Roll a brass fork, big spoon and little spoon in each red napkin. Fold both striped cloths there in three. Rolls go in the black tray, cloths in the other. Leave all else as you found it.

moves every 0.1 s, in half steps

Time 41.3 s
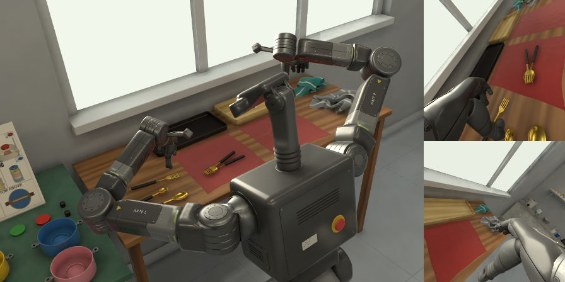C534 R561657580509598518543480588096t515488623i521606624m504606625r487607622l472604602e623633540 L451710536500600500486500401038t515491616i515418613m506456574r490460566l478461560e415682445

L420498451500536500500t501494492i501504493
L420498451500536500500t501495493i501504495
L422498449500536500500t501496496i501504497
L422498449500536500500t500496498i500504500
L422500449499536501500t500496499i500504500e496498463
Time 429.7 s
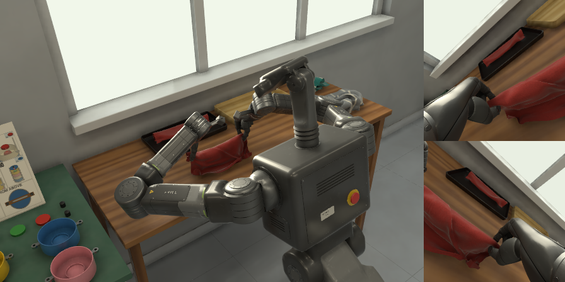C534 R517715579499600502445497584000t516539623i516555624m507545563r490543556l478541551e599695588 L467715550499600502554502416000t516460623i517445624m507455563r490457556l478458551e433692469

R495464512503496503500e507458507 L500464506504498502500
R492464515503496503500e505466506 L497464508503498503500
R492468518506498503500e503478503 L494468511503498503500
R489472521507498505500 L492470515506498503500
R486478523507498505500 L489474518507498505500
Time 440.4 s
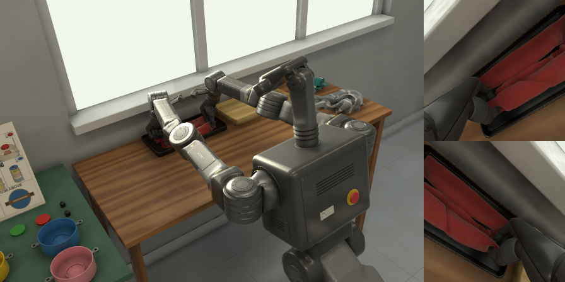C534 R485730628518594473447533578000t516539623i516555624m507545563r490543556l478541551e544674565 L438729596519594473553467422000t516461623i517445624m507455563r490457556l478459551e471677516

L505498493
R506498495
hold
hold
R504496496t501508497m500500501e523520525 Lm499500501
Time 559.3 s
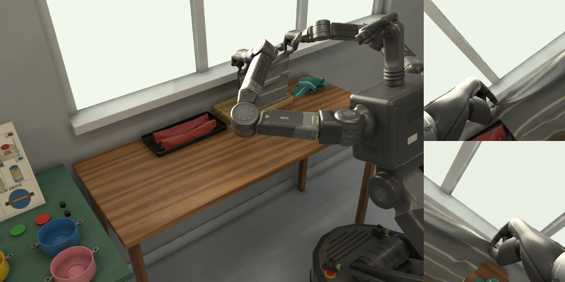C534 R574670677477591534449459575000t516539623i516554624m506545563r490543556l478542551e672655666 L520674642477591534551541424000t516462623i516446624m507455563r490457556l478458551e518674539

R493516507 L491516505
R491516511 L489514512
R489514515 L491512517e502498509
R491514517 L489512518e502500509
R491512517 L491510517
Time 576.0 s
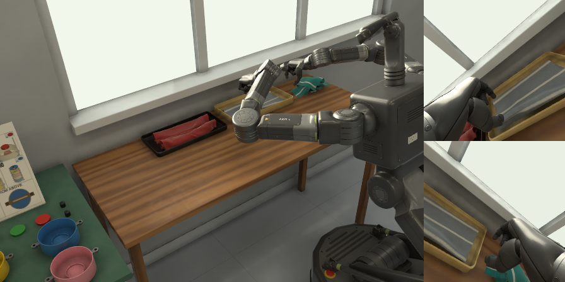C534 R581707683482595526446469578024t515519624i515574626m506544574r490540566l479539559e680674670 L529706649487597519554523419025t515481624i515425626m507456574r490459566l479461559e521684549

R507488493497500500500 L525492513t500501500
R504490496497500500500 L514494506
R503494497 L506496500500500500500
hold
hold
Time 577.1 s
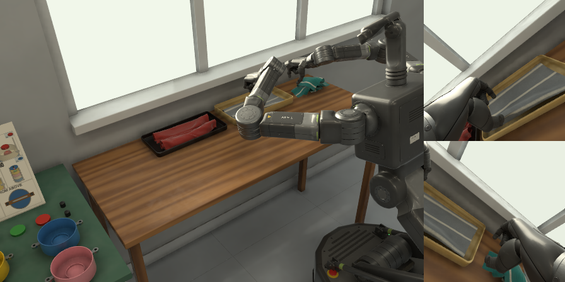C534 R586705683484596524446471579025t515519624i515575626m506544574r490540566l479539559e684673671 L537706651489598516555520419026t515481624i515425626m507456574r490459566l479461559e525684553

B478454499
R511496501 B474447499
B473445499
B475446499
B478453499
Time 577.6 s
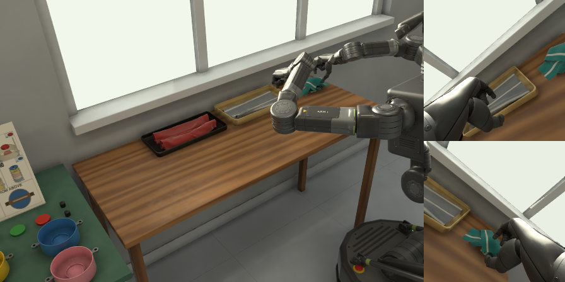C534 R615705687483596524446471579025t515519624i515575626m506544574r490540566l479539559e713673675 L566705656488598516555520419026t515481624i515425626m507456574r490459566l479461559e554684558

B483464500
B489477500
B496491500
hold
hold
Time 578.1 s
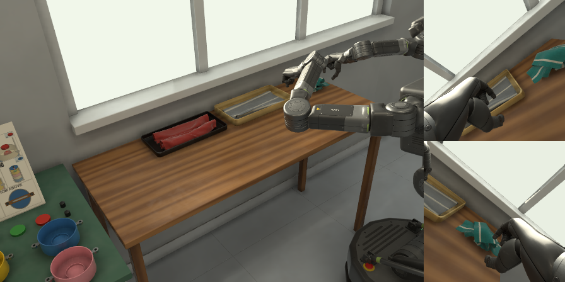C534 R626705689484596524446471579025t515519624i515575626m506544574r490540566l479539559e724673677 L577706658489598516555520419026t515481624i515425626m507456574r490459566l479461559e565684559

hold
L510492499
hold
hold
hold
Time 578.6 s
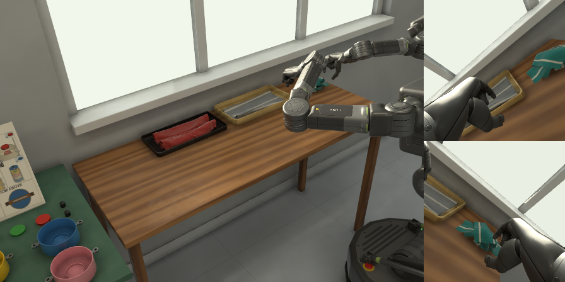C534 R626705689484596524446471579025t515519624i515575626m506544574r490540566l479539559e725673677 L578705658488598517555520419026t515481624i515425626m507456574r490459566l479461559e565683560

hold
R501498501499506501500
R501498504498512504500t501499500
R501498510497520506500
R501500513495526507500t500498500i500501500
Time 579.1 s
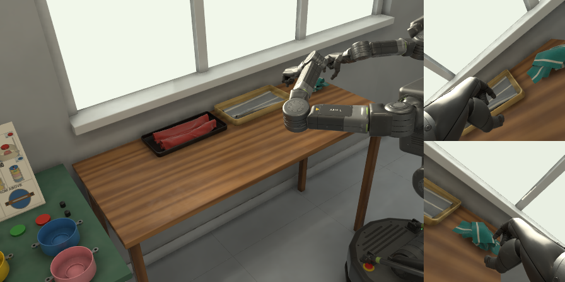C534 R626705691484596524455471584026t515518624i515575626m506544574r490540566l479539559e723674677 L578705658488598516555520419026t515481624i515425626m507456574r490459566l479461559e565684560

R499498514495530507500
R499500514495534510500i500502500
R499500517495536510500t500499500
R499500517494536508500t500499500
R500498518494536508500t500499500e468498491
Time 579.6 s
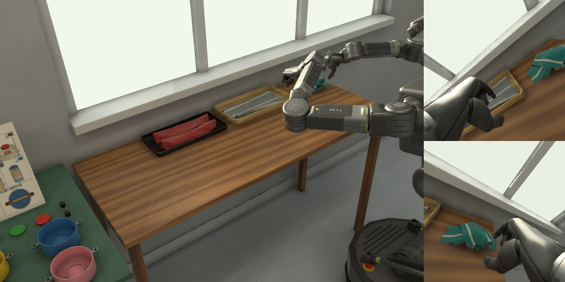C534 R625706695484596524484473595029t515517624i515577626m506544574r490540566l479539559e716675675 L578705658488598516555520419026t515481624i515425626m507456574r490459566l479461559e565684560

R499498517494536508500t500498500i500501500e468498491
R499500517495534510500e468500491
R499500517495536510500t500498500i500502500
R501500516495536510500
R499500514494536508500
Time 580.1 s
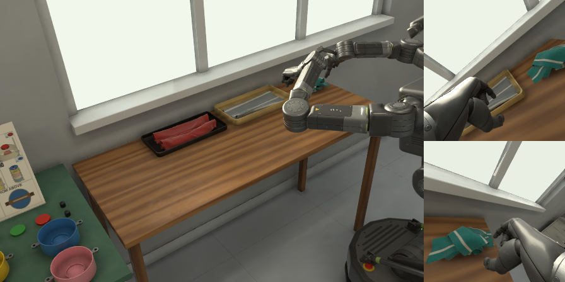C534 R625706699483596524516478596032t515514624i515579626m506544574r490540566l479539559e708675673 L578705658488598516555520419026t515481624i515425626m507456574r490459566l479461559e565684560

R501502516494536508500t500499500i500501500
R499502514494536511500
R499504517495534510500
R498506521494534508500
R496510525494536508500
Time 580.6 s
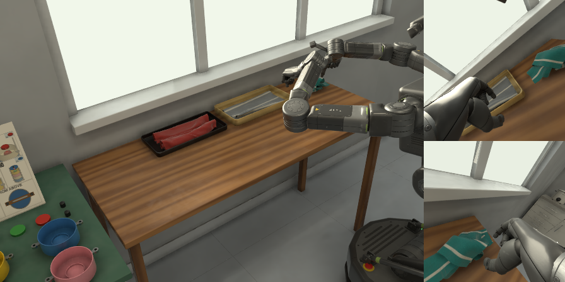C534 R624707704484596524543485589033t515514624i515580625m506544574r490540566l479539559e699677670 L578705658488598516555520419026t515481624i515425626m507456574r490459566l479461559e565683560

R495514524495536510500
R495516521495532510500
R495514518495528507500e467498479
R496510514497522506500
R498506510498518504500
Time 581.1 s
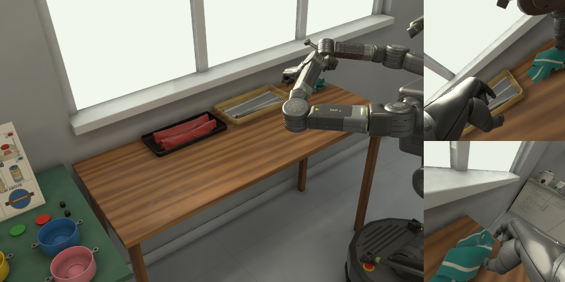C534 R622712709484596524567492574033t515514624i515580625m506544574r490540566l479539559e691678665 L577705658488598517555520419026t515481624i515425626m507456574r490459566l479461559e565683560

R501502504498510504500
hold
hold
hold
R501502501
R500506503501498499500
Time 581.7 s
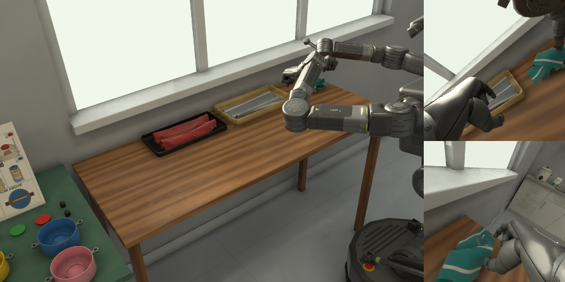C534 R622712710483596524569494572033t515514624i515580625m506544574r490540566l479539559e689678664 L578705658488598517555520419026t515481624i515425626m507456574r490459566l479461559e565683560

R497510506501496499500
R495514507501494499500
R497518508501494499500
R498522507501494499500
R500524506
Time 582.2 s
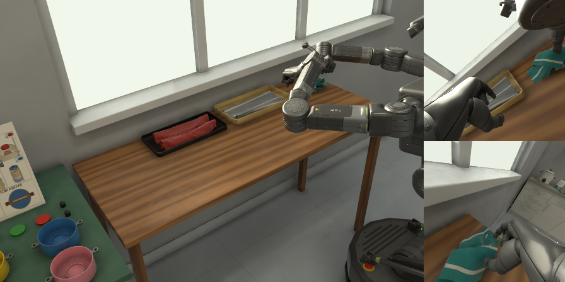C534 R621716711484596525566492575033t515514624i515580625m506544574r490540566l479539559e689680663 L577705658488598516555520419026t515481624i515425626m507456574r490459566l479461559e565683560

R501524501
R503522500
R501520499
R503514500
R503510500
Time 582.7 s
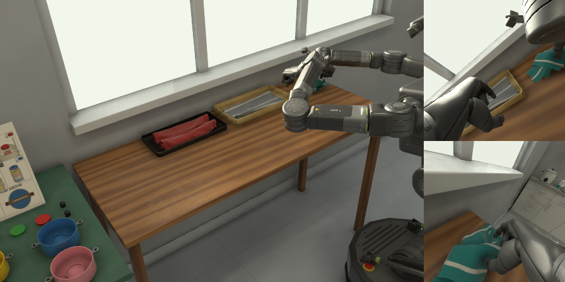C534 R620722712484596525565492575033t515514624i515580625m506544574r490540566l479539559e689684663 L577705658488598516555520419026t515481624i515425626m507456574r490459566l479461559e565683560

hold
hold
R503498497
hold
hold
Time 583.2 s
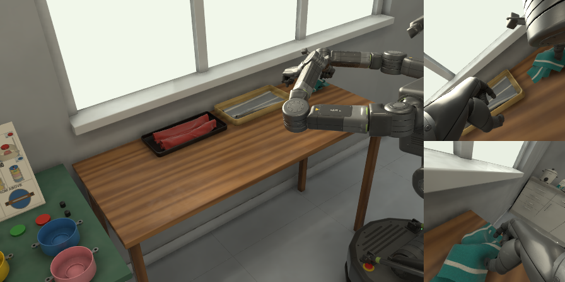C534 R620723712484595525565492575033t515514624i515580625m506544574r490540566l479539559e689684663 L577705658488598516555520419026t515481624i515425626m507456574r490459566l479461559e565683560

hold
Rt500501500i500499500
Rt500503500i500498500
Rt500507499i500493499m500500498r500501499l500501499
Rt500502500i500498500m499500500r500501500l501500500
Rt500504500i500496500
Rt500499500i500501500m500500501r500500501l500500501
Rt501500500i500499500
Rt500505499i500495499m500500499r500500499l500500499
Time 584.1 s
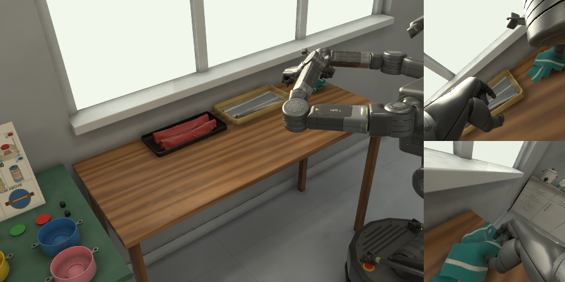C534 R620723712484596525565492575026t515518624i515575625m506544574r490541566l479539560e689684663 L577705658488598516555520419026t515481624i515425626m507456574r490459566l479461559e565683560

Rt500502500i500498500m500500501r500499500l501500500
Rt500503500i500497500m501500500
Rt500498501i500501501m500500501r500500501l500500501
Rt500500501i500499500
Rt500504500i500496500m500500499r500500499l500500499
Rt501510498i501491498m500500497r500500497l500500497
Rt500501500i499500500m500500499r500500499l500500499
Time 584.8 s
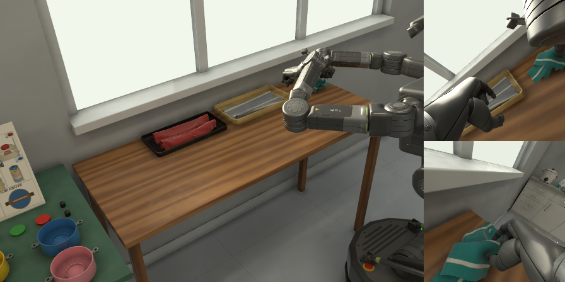C534 R620723712484596525565492575017t515524624i516569625m506543573r490540565l479539559e689684663 L577705658488598517555520419026t515481624i515425626m507456574r490459566l479461559e565683560

Rt499500500i499500500m500500501r500500501l500500501
Rt500503500i500498500m500500501r500500501l500500501
Rt500509498i501491498m500500497r500500497l500501498
Rt501511498i502489498l501500497
Rt501509498m500500497l501501497
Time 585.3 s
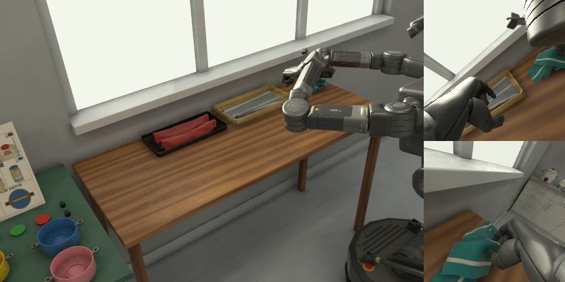C534 R620723712484596525565492575003t516533622i517560623m506543570r490540563l479539557e689684663 L577705658488598516555520419026t515481624i515425626m507456574r490459566l479461559e565683560

Ri500495499m500500497r500500497l501501498
Rt500504499i500496499m500500497l500500498
Rt500502500m500500497r500500497l500500498
Rt500500501i500500501m500500497r500500497l500500498
Rt499498501i499502501m500500497l500501498
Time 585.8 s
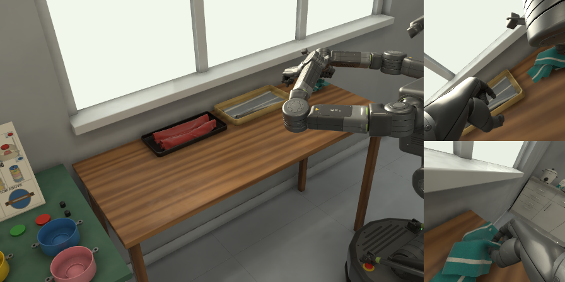C534 R620723712484596525565492575000t516537622i517556623m507543566r491540559l479540554e689684663 L577705658488598516555520419026t515481624i515425626m507456574r490459566l479461559e565683560

Rt499497501i499503501m500501498r499501499
Ri499502501m500501501r499502500
Rt500499501m500500502r499501501l500500501
Rm500500503r500501502l500499502
Rt500503500i500497500r500500502
Rt500506498i501493498m500501500r500501500l501500500
Rt500507498i501492498m500501498r500501498l500501498
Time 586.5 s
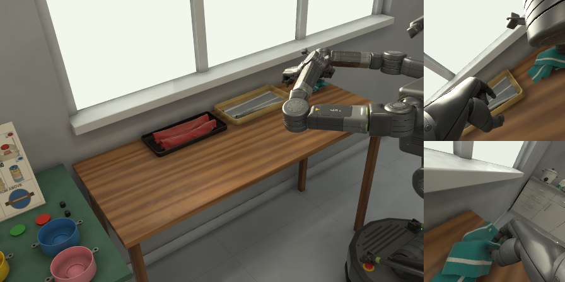C534 R620723712484596525565492575000t515538623i516556624m507544567r490542560l479540554e689684663 L577705658488598516555520419026t515481624i515425626m507456574r490459566l479461559e565683560

Rt501507498i501493498m500500497
Rm500500497r500501497l500501498
Rt501506498i501495498
Rt500506498i501494498
Rl500500499
hold
Rm500501499
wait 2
R503494500500498500500
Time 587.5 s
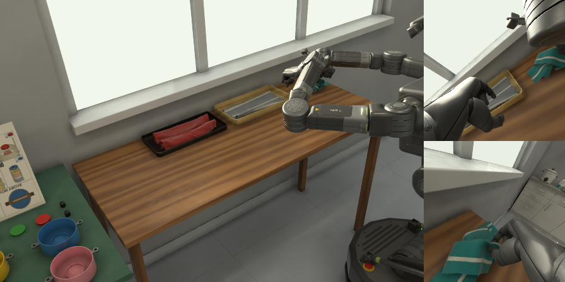C534 R620723712484596525565492575000t516539623i516555624m507546563r490543556l478542551e689684663 L577705658488598516555520419026t515481624i515425626m507456574r490459566l479461559e565683560

R506488500500496500500
R508480500500492497500
R510474499500488497500
R511468501502484496500
R514464501502482496500
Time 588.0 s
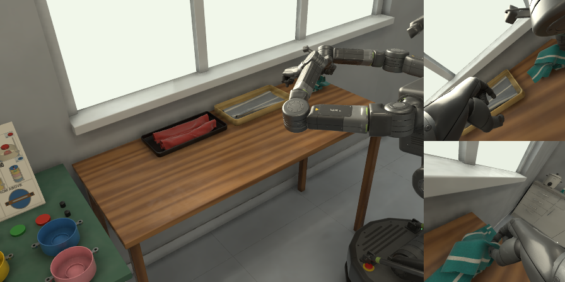C534 R621719712484596524559490580000t516539623i516555624m507546563r490543556l478542551e692682666 L577705658488598517555520419026t515481624i515425626m507456574r490459566l479461559e565683560

R517464501500482494500
R520468501500480494500e532480517
R523472501502476493500
R523476501502470493500
R523482501500464492500
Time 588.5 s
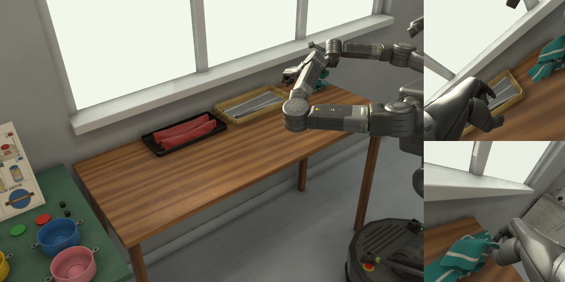C534 R626712712485596522541486590000t516539623i516554624m507546563r490543556l478542551e701678670 L578705658488598517555520419026t515481624i515425626m507456574r490459566l479461559e565683560

R521484502500462492500
R523484501500462492500
R524484500500464492500
R525482501500464492500
R525484501502464493500e550488514
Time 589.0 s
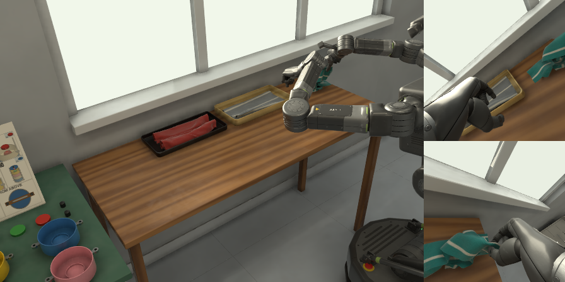C534 R631709713486597518513484598000t516539623i516554624m507546563r490543556l478542551e714677675 L578705658488598516555520419026t515481624i515425626m507456574r490459566l479461559e565683560

R525484501502462493500
R527484500500464492500
R527482500500464492500
R525484501500464492500
R525486501500462492500
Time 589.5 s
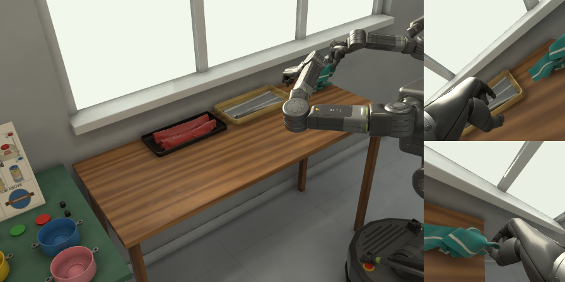C534 R637705713488598514477483596000t516539623i516554624m507546563r490543556l478542551e728675677 L578705658488598517555520419026t515481624i515425626m507456574r490459566l479461559e565684560

R525484501502462493500
R524484500502466493500
R521486500502468493500
R518488500500474494500
R514490498500480494500
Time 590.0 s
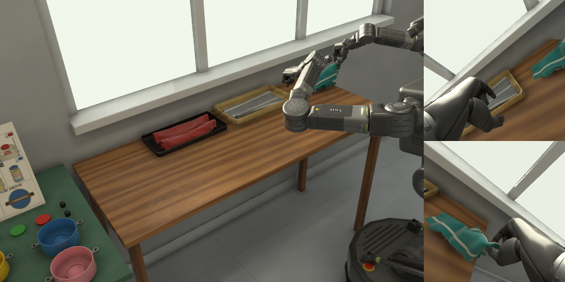C534 R643702714491599512450484585000t516539623i516554624m507546563r490543556l478542551e737675678 L578705658488598516555520419026t515481624i515425626m507456574r490459566l479461559e565684560

R509492498500488497500e510492499
hold
hold
R501498499500500500500
hold
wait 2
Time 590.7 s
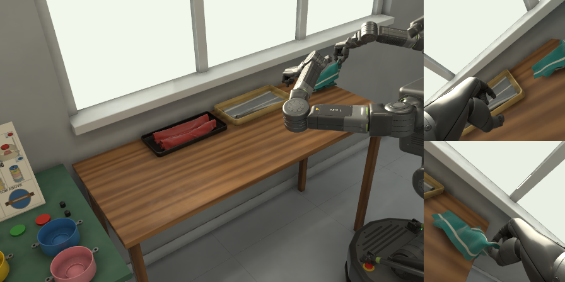C534 R644701713491599512445485582000t516539623i516554624m507546563r490543556l478542551e739673678 L578705658488598516555520419026t515481624i515425626m507456574r490459566l479461559e565684560

L505498509
L510500520499500499500i500499500
L515504535
L518506543496500498500t500501500
L523508555
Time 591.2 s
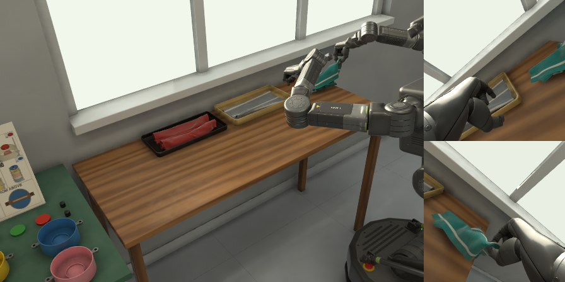C534 R644701714491599512445485582000t516539623i516554624m507546563r490543556l478542551e739674678 L581706666490598514555518418026t515482624i515424626m506456574r490459566l479461559e568684566

L525508561497500497500i500499500
L525510561497500497500t500501500
L527510562497500497500t500501500
L527510562497500497500
L525508561497500497500t500501500i500499500e544490560
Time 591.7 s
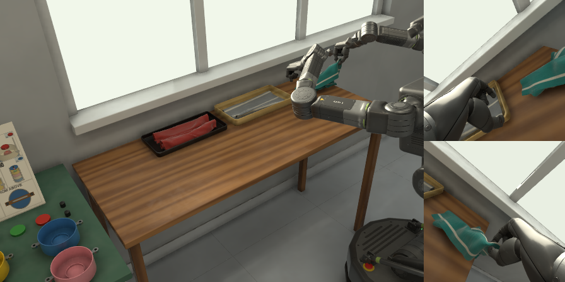C534 R644701714491599512445485582000t516539623i516554624m507546563r490543556l478542551e739673678 L587710682493599511555513418028t515483624i515423626m506456574r490459566l479461559e577684581

L524508562497498497500
L524508562499498499500t500501500
L525516561496500498500
L521518559
L520526558497500497500
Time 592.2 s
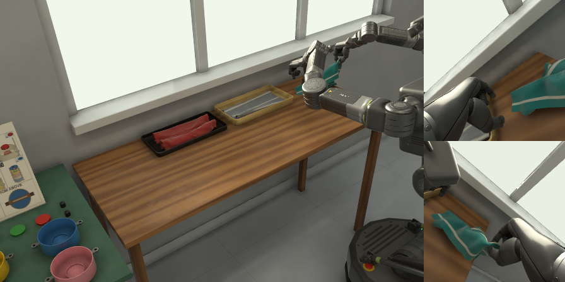C534 R644701714491599512445485582000t516539623i516554624m507546563r490543556l478542551e739673678 L593714698494600508556509417029t515484624i515423626m506456574r490459566l479461559e590682596

L514530555497500497500
L513532550496500496500
L511530544497500497500e571490543
L508524533499500499500e563486534
L506516522e550488525
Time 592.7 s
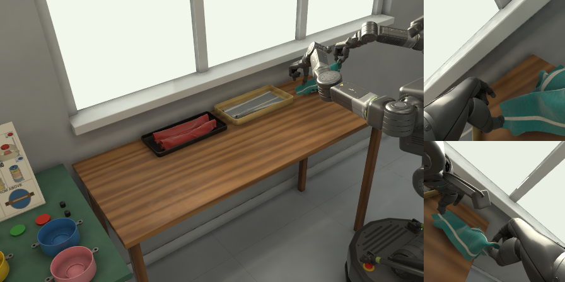C534 R644701714491599512445485582000t516539623i516554624m507546563r490543556l478542551e739673677 L596722709497600504556505417029t515484624i515423626m506456574r490459566l479461559e606680606

L502508509e530496516
Le514500509
hold
hold
hold
hold
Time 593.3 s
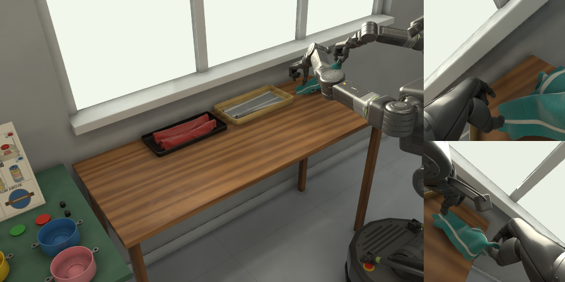C534 R644701714491599512445485582000t516539623i516554624m507546563r490543556l478542551e739673677 L596723710497600504556505417029t515484624i515423626m506456574r490459566l479461559e609680608

L499496493
L498496491
hold
hold
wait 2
L502500496499500499500
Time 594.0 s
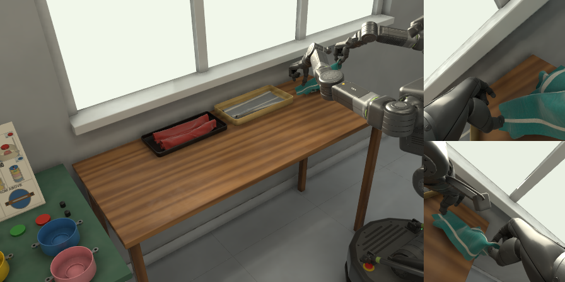C534 R644701714491599512445485582000t516539623i516554624m507546563r490543556l478542551e739673677 L596722710497600504556505417029t515484624i515423626m506456574r490459566l479461559e608680607

L500504497
L501508499
L500510497499500499500
L502510496t500499500i500501500
L503510497499500499500
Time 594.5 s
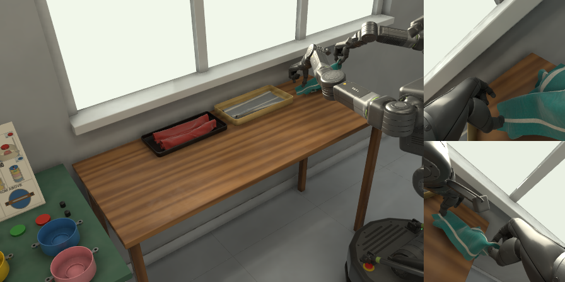C534 R644701714491599512445485582000t516539623i516554624m507546563r490543556l478542551e739673677 L596724710498600503556504417029t515484624i515423626m506456574r490459566l479461559e610680608

L503510497
L501510499499500499500
L500510497
L503508497497500500500
L502508496497500500500
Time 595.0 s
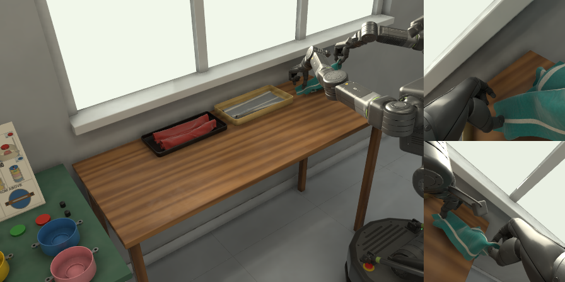C534 R644701714491599512445485582000t516539623i516554624m507546563r490543556l478542551e739673677 L596728711499600502556502417028t515483624i515423626m506456574r490459566l479461559e613681610

L503508497499500499500
L502510496499500499500
L502510496
L500506494
hold
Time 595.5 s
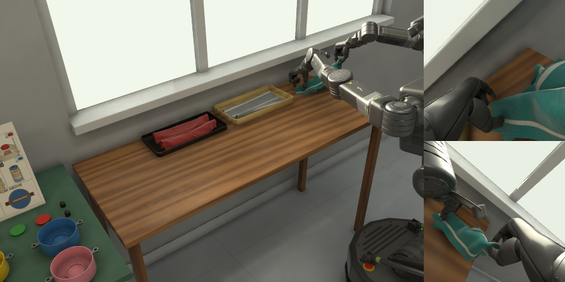C534 R644701714491599512445485582000t516539623i516554624m507546563r490543556l478542551e739673677 L597731711500600500556500417028t515483624i515423626m506456574r490459566l479461559e618681611

hold
hold
hold
Lt500498500i500504500
Lt500497500i500504499
Lt501492499i501508499m500500498r500500498l500499499
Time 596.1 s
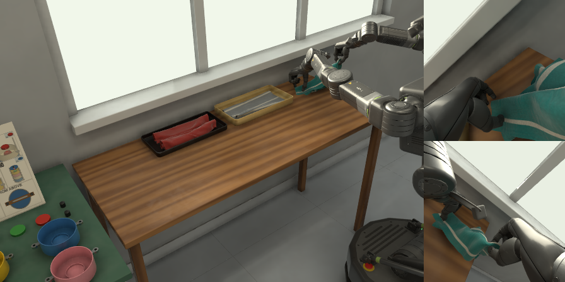C534 R644701714491599512445485582000t516539623i516554624m507546563r490543556l478542551e739673677 L597731711500600500556500417025t515481624i515426625m506456574r490459566l479461559e618681611

Lt501500500i500501500m499500500r500501500l500500501
Lt500497500i500504500r500500499l501500500
Lt500493499i500508499m500500498r500500498l500500498
Lt500489498i501511497m501500497r500500497l501500497
Lt501490498i501510498m501500497r500500497
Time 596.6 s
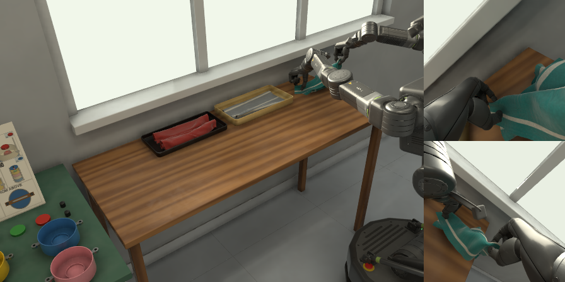C534 R644701714491599512445485582000t516539623i516554624m507546563r490543556l478542551e739673677 L597731711500600500556500417011t515473623i516436624m506457571r490460563l479461557e618681611

Lt501493499i501507499m500500497r500500497l501499498
Lm500500497r500500497l501499498
Lt500496500i500504500m500500497l500500498
Lt500496499i500504499m500500497r500500497l500500498
Lt500495499i500504499m500500497l500500498
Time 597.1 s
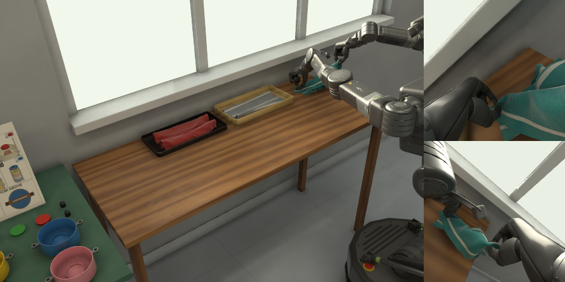C534 R644701714491599512445485582000t516539623i516554624m507546563r490543556l478542551e739673677 L597731711500600500556500417000t516464622i517445623m507457566r490460559l479460554e618681611

Li501504499m500500497r500499497l500499498
Lt500498500i500502500m500499498l500499498
Lt500500501i500500501m500499498
Lt499501501m500499499r499498499l500499499
Lt500497499i501504499
Lt500495499i501506499
Li500505498
Lt500494499i500505498
Lt500493498i501506498
